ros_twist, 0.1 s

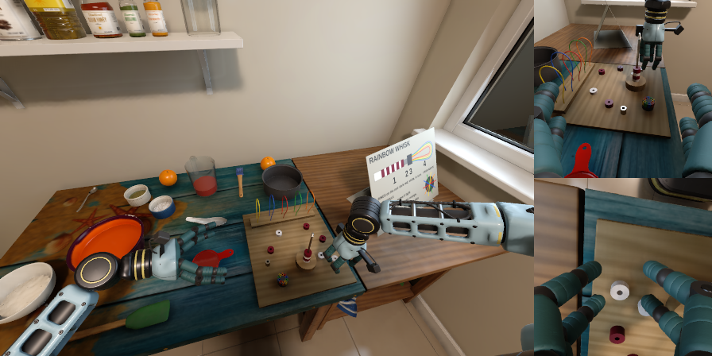R 377 -306 806, 1 1 -100, -17 99 0, 36, tips 19 -27 131, 19 26 131, -19 26 131, -19 -26 131. L 416 47 937, 14 -96 -26, -99 -15 0, 112, tips 19 66 131, 19 -66 131, -19 -66 131, -19 66 131. Base. Camera 136 -20 1389, 74 -17 -65, -22 -97 0

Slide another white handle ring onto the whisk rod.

right_twist: {linear: {x: 0.000, y: 0.000, z: 0.000}, angular: {x: 0.00, y: 0.00, z: 0.00}}
right_gripper: {position: 0.037}
right_thumb: {thumb_x: 0.000, thumb_y: 0.000, thumb_z: 0.000}
right_index: {index_x: 0.000, index_y: 0.000, index_z: 0.000}
right_middle: {middle_x: 0.000, middle_y: 0.000, middle_z: 0.000}
right_ring: {ring_x: 0.000, ring_y: 0.000, ring_z: 0.000}
left_twist: {linear: {x: 0.000, y: 0.000, z: 0.000}, angular: {x: 0.00, y: 0.00, z: 0.00}}
left_gripper: {position: 0.112}
left_thumb: {thumb_x: 0.000, thumb_y: 0.000, thumb_z: 0.000}
left_index: {index_x: 0.000, index_y: 0.000, index_z: 0.000}
left_middle: {middle_x: 0.000, middle_y: 0.000, middle_z: 0.000}
left_ring: {ring_x: 0.000, ring_y: 0.000, ring_z: 0.000}
cmd_vel: {linear: {x: 0.000, y: 0.000}, angular: {z: 0.00}}
